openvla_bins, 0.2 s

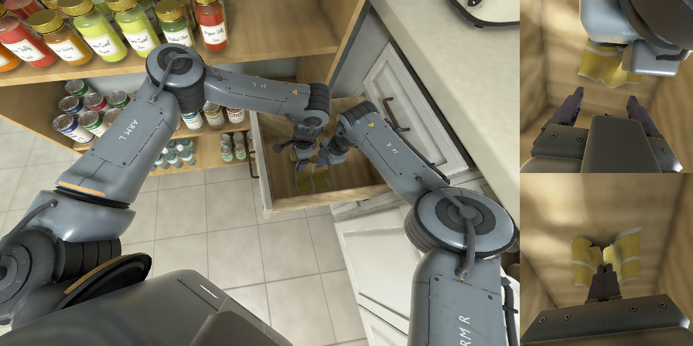R 248 -39 710, -12 39 91, 24 91 -35, 3. L 148 -58 667, 8 35 93, 13 92 -36, 80. Base. Head 31 69. Camera 1183, 0 -36 -93

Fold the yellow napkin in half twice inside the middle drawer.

127 127 131 128 128 129 0 128 128 131 128 128 128 218 128 128 128 128 128
